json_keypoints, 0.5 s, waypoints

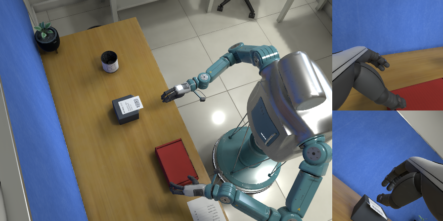R 547 -278 141, 83 10 -55, 54 7 84, 20, tips 15 30 125, 21 64 125, 4 64 125. L 613 139 157, 23 -65 -73, -97 -13 -19, 79, tips 15 0 125, 21 -93 126, 4 -95 125. Base. Camera 860 402 1600, -18 -39 -90, -95 31 6
{"right": {"points": [447.0, -290.3, 206.7, 536.2, -279.6, 124.7, 557.6, -276.8, 157.9], "thumb": [14.9, 29.7, 124.7], "index": [21.0, 64.3, 125.5], "middle": [4.1, 64.4, 125.4]}, "left": {"points": [585.1, 216.6, 243.8, 564.8, 132.3, 147.2, 661.1, 145.4, 166.4], "thumb": [15.3, -0.2, 124.8], "index": [21.1, -93.4, 125.7], "middle": [4.3, -95.1, 125.3]}, "base": [0.0, 0.0, 0.000]}

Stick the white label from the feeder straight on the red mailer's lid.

{"right": {"points": [461.7, -351.4, 190.9, 555.4, -344.7, 113.7, 575.1, -343.4, 147.8], "thumb": [15.6, 30.0, 124.5], "index": [20.9, 63.6, 125.1]}, "left": {"points": [583.9, 220.8, 248.4, 572.6, 138.4, 152.4, 653.3, 148.5, 170.3], "thumb": [15.3, -4.5, 124.6], "index": [21.0, -89.4, 125.7], "middle": [4.4, -89.5, 125.4]}, "base": [0.0, -0.1, 0.000]}
